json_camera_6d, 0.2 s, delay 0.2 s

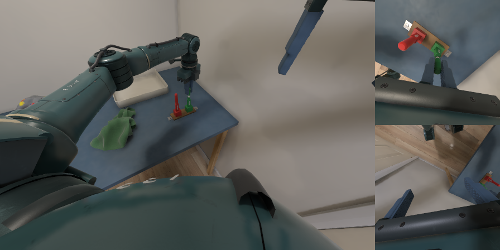R 202 -74 186, 0 64 77, -94 -26 22, 110. L 6 -167 659, -1 65 76, 62 -59 51, 14. Base. Head 20 50. Camera 534, 0 -64 -77
{"right": {"position": [0.202, -0.074, 0.186], "rotation": [-0.343, 0.719, -0.604, -0.939, -0.265, 0.219], "gripper": 0.110}, "left": {"position": [0.006, -0.167, 0.659], "rotation": [-0.783, -0.480, 0.396, 0.622, -0.594, 0.510], "gripper": 0.014}, "base": [0.000, 0.000, 0.000], "head": [0.350, 0.872]}

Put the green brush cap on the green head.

{"right": {"position": [0.203, -0.074, 0.186], "rotation": [-0.343, 0.719, -0.604, -0.939, -0.265, 0.219], "gripper": 0.110}, "left": {"position": [0.006, -0.160, 0.668], "rotation": [-0.783, -0.480, 0.396, 0.622, -0.595, 0.509], "gripper": 0.000}, "base": [0.000, 0.000, 0.000], "head": [0.348, 0.871]}
